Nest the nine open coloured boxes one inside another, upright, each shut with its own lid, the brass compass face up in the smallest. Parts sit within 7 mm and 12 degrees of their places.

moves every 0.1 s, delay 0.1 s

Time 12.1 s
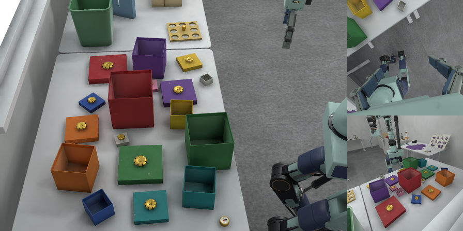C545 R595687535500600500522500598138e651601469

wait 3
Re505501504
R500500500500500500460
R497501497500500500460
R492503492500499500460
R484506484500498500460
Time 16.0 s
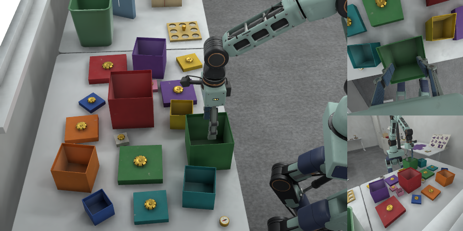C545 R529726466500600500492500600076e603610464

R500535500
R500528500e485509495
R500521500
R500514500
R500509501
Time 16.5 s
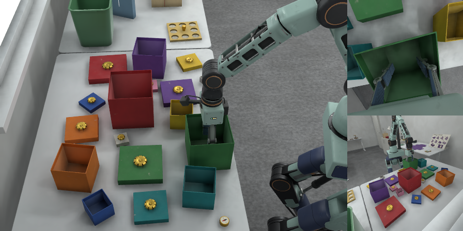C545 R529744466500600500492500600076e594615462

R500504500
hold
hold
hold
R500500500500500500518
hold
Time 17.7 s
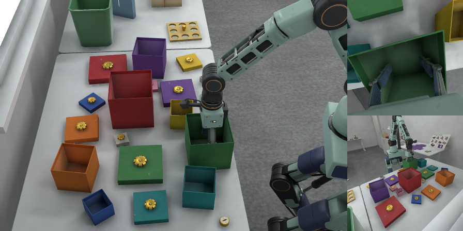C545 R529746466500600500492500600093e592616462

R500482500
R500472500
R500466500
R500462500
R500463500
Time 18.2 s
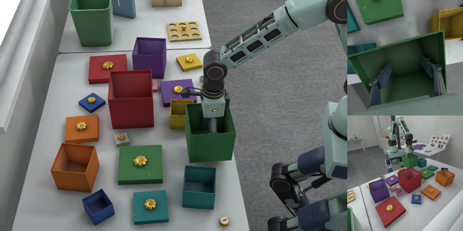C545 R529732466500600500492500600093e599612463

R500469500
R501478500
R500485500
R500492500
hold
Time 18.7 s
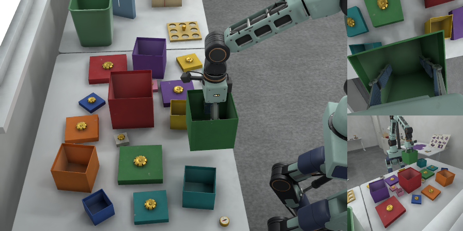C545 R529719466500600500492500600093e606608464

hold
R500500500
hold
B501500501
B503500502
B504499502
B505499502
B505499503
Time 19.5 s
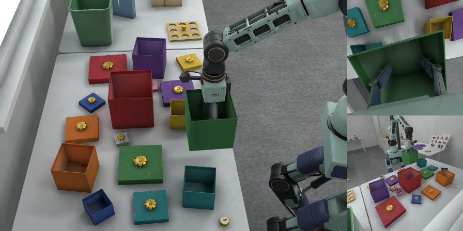C545 R528719466500600500491500600093e605608464

B506499504
B507499505
B508499505
B509499505
B509499505
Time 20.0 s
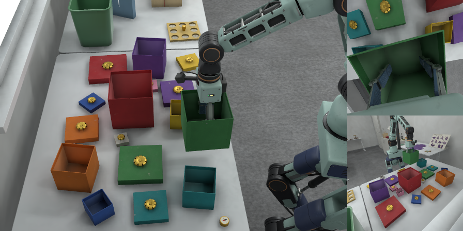C545 R524719466500600500490500599093e602608465

B510499505
B510498506
B510498506
B510498506
B511499506
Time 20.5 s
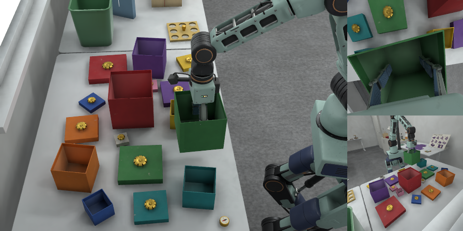C545 R520719465500600500488500599093e597608465

B511499506
B510499506
B510498506
B510498506
B509499506
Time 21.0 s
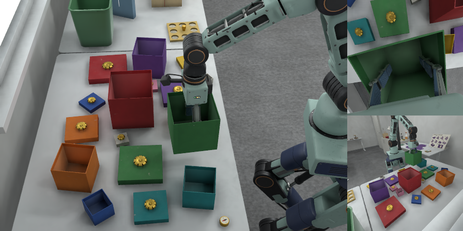C545 R514719464500600500485500599093e591608466

B508499505
B508499504
B507499504
B506499504
B506499504
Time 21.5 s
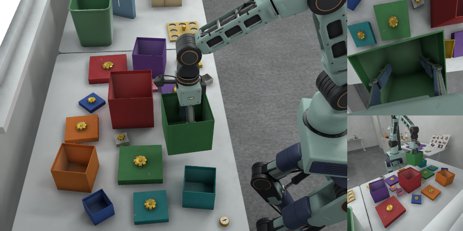C545 R510719463500600500484500599093e587608467

B505499503
B504499502
hold
B501500501
hold
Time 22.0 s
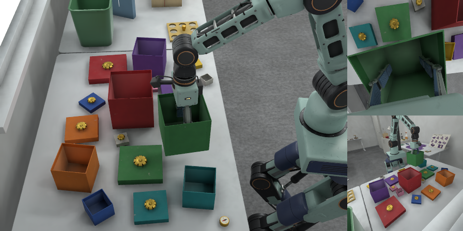C545 R507719463500600500483500598093e585608467

B501500500
B502500501
B503500502
B504499502
B505499502
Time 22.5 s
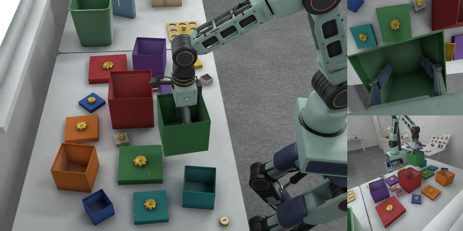C545 R507719462500600500482500598093e584608467

B506499503
B507499504
B507499505
B508499505
B509499505
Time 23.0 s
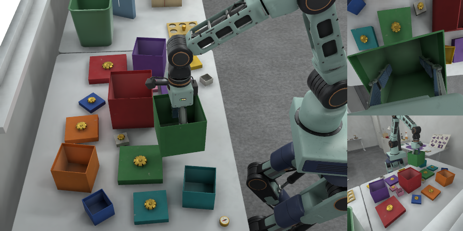C545 R504719462500600500481500598093e581608467

B509499505
B509499506
B510498506
B511498506
B511498506
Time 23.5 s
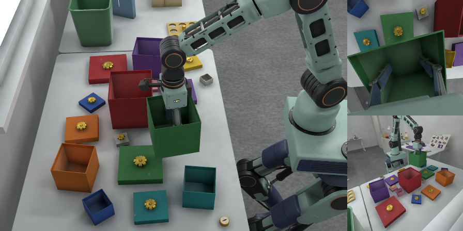C545 R499719460500600500479500598093e576608468

B510499506
B510499506
B510499506
B510498506
B509498505
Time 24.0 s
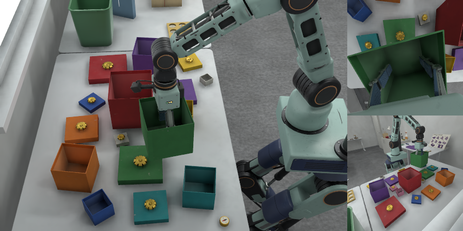C545 R494719459500600500477500597093e571608468

B509499505
B508499505
B507499505
B506499504
B506499503
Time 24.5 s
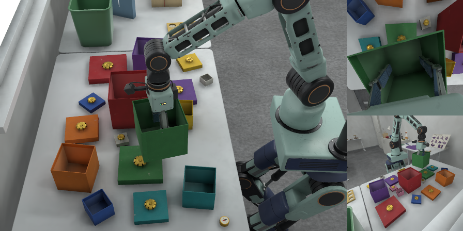C545 R489719457500600500475500597093e566608468

B505499503
B504500502
B503500501
hold
hold
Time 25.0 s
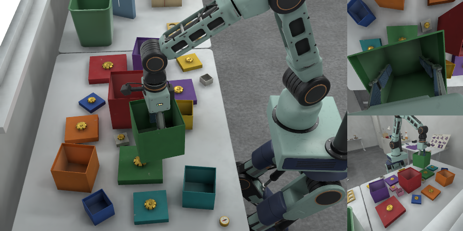C545 R487719457500600500474500597093e564608468

B501500501
hold
B503499502
B504499503
B505499503
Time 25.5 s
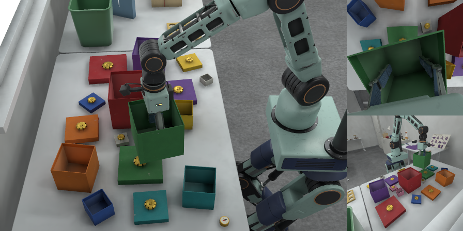C545 R487719456500600500473500596093e563608468

B506499503
B507499504
B508499505
B509499505
B509499505
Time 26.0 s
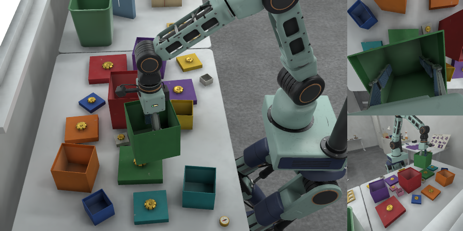C545 R483719455500600500472500596093e560608468

B510499506
B510498506
B510498506
B510499506
B511499506
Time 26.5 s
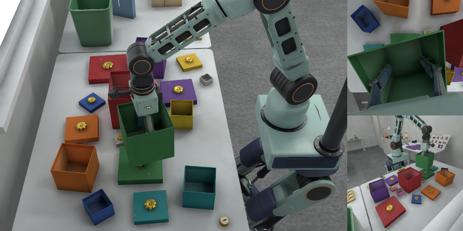C545 R479719454500600500470500595093e555608468

B510498506
B510498506
B509499506
B509499505
B508499505
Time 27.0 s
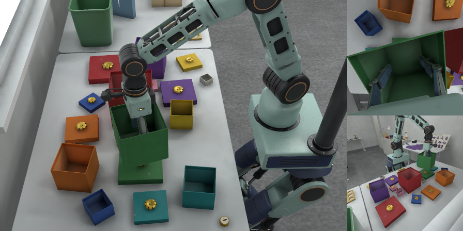C545 R474719452500600500468500595093e549608468

B508499504
B507499504
B506499503
B504499503
B503499502
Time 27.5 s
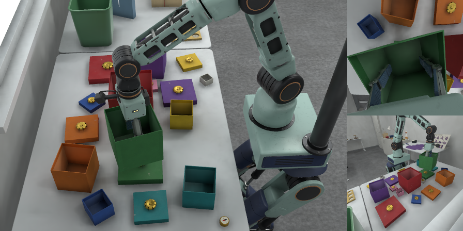C545 R470719450500600500466500594093e546608468

B503500501
hold
hold
hold
hold
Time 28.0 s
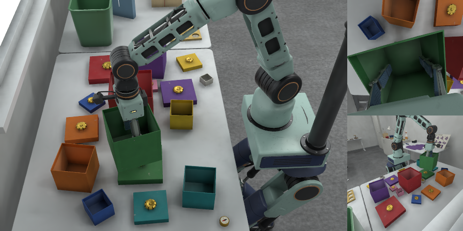C545 R469719450500600500466500594093e544608468

R500493502
R500485505
R498478516500502500500
R497475527500503500500
R497476540500504500500
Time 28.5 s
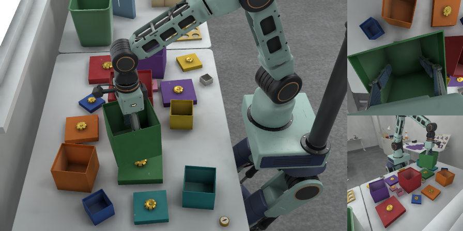C545 R469713453500600500467500594093e547607469

R496479548500505500500
R495484551500507500500
R495487552500507500500
R496489553500507500500
R496491555501508500500
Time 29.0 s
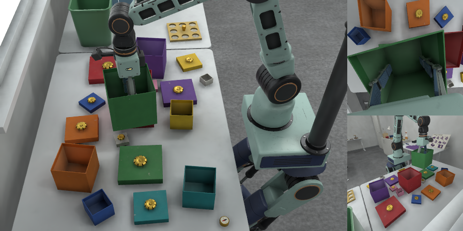C545 R466703478500600500477500597093e550605476

R495494554501507500500
R495495554501507500500
R496500546500506500500
R497504539500504500500
R497510527501502500500
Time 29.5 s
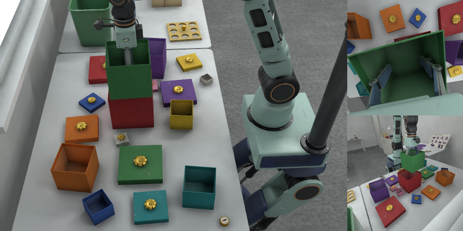C545 R464700507500600499490501600093e544607482

R498513516501502500500
R499511506
R500507502
R500504500
hold
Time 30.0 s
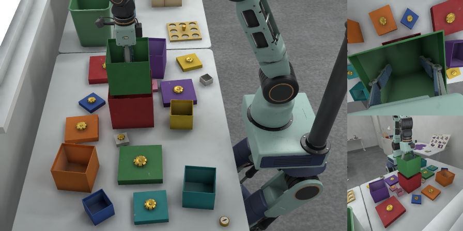C545 R463706516500600500493500600093e540609484

hold
hold
R499505501
R497511503500501500500
R497520503
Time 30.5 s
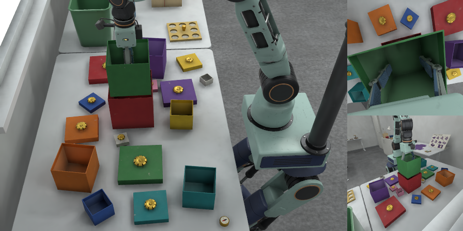C545 R462708516500600500493500600093e540609484

R499528501
R500535500
R500539500
R500539500
R500540500
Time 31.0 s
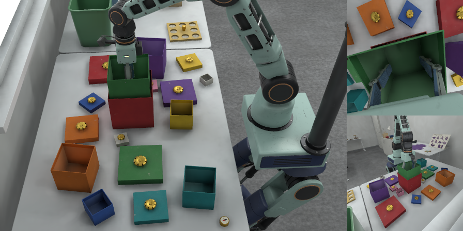C545 R462725516501600500494500600093e533613485

R500537500
R500533500e484511499
R500525500
R500518500
R500510500
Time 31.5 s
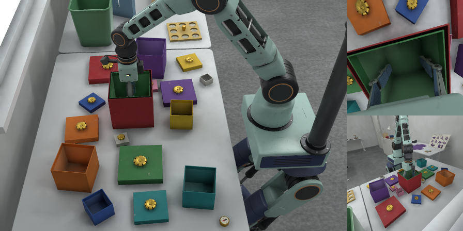C545 R462743516501600500494500600093e524619486

R500505500
hold
hold
R500500500
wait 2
R500498500
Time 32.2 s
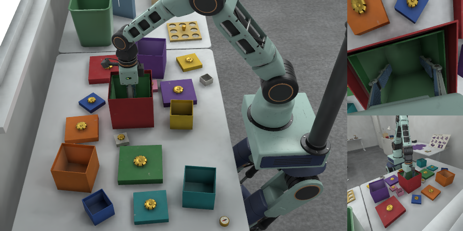C545 R462746516500600500494500600093e523620486

R501497500
R501498499
R501500499
hold
R500501500
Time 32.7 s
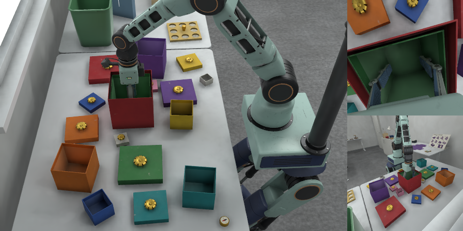C545 R462745516500600500494500600093e523620486

hold
hold
hold
R500499500500500500490
R500500500500500500490
R501500500500500500490
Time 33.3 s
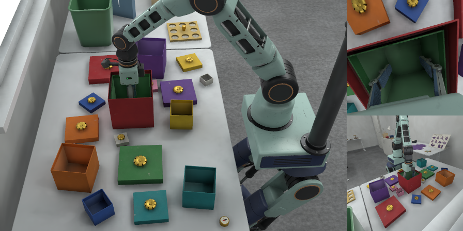C545 R462745516500600500494500600091e523620486

R501500500500500500479
hold
hold
hold
hold
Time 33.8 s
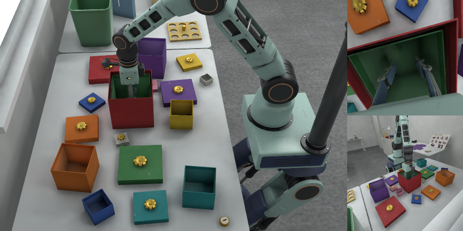C545 R462745516500600500494500600062e523620486

R500496500
R500489500
R500479500
R500467500
R501457501
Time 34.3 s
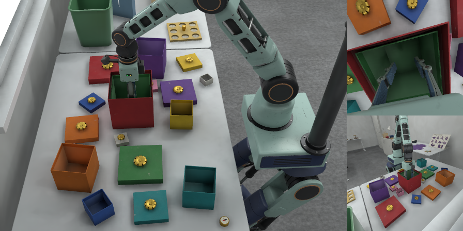C545 R462740516500600500494500600062e526618486

R501450503
R501448506
R502452509
R503463513500501499500
R503474518
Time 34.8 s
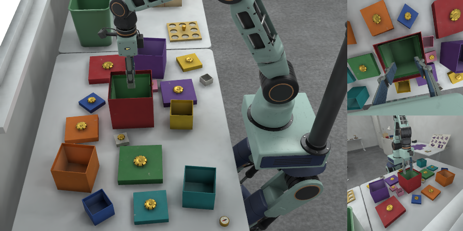C545 R463715519500600500494500600062e537611485

R505488524500501500500
R506499532500502500500
R508505541500503500500
R509508548500504500500
R511508553500504500500
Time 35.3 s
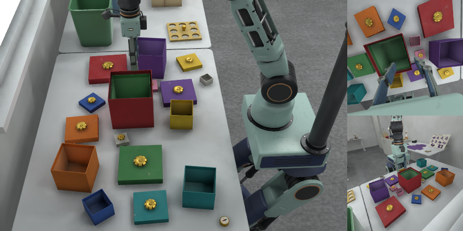C545 R466708534500600500497500600062e537611490

R511508555500504500500
R510508554500504500500
R511508553501504500500
R511508551501503500500
R509507545501503501500
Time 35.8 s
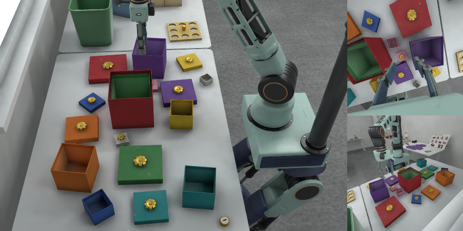C545 R471713563501600499505501600062e530618504

R508506538e492514518
R506504529501502500500e493512514
R503503519
R502502512
R501501506
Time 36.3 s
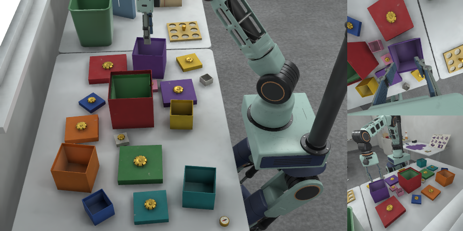C545 R475716582500600500509500600062e526625514

hold
R500500501
hold
hold
R500505500
R500512500
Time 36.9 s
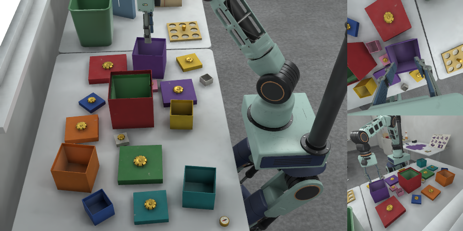C545 R475716584500600500509500600062e526626515

R499521499
R498528500
R499536500
R500541500
R500540500
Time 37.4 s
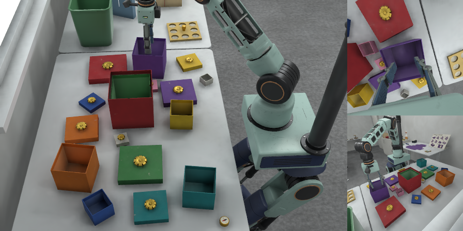C545 R475731584500600500509500600062e523629517

R500534500
R500528500
R499522500
R500515500
R500509500
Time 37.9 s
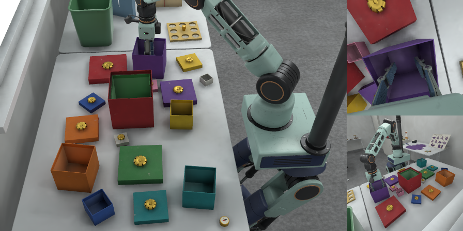C545 R475747584500600500509500600062e519635520

R500504500
hold
hold
hold
R501500500500500500519
hold
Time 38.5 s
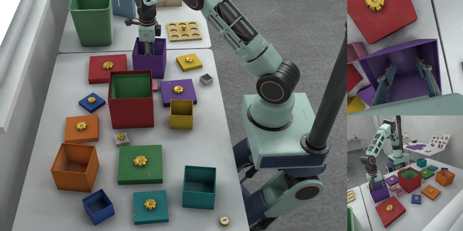C545 R475749584500600500509500600062e519636521

hold
hold
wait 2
R500496500
R500489500
R499479499
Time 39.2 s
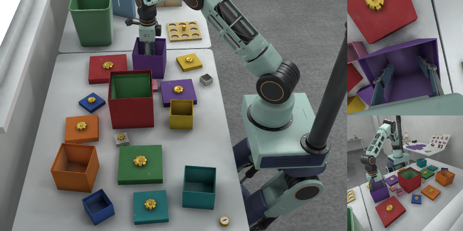C545 R475748584500600500509500600079e519636520

R499469498
R499460493
R498454487e510480483
R496452479500499500500e510479479
R495456473500498500500e512480477
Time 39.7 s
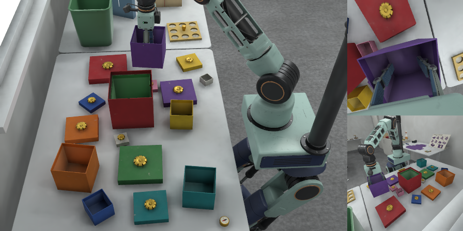C545 R474730581500600500509500600079e523628515

R493461466499498500500e513480476
R492467460499498500500
R491473456500497499500
R491478452500496499500
R490482450499496500500
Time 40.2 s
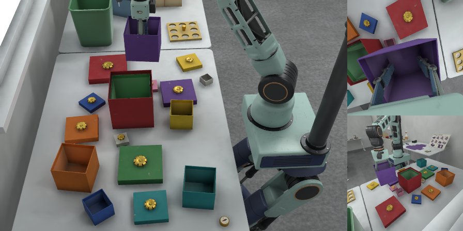C545 R471710561500600501505499600079e531617501

R490485449499496500500
R490489449499496499500
R489491448499496499500
R490495452499497500500
R491499456499498500500
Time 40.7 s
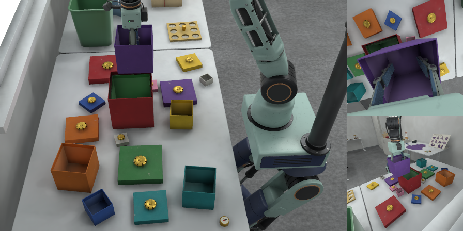C545 R465703533500600500497500600079e538611489

R493506464500498500500
R495513475
R497517486499499500500
R498520494
R499517499
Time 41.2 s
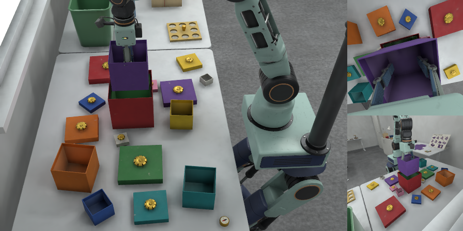C545 R462707516500600500494500600079e539610484

R500511501
R500505501
R500502500
hold
hold
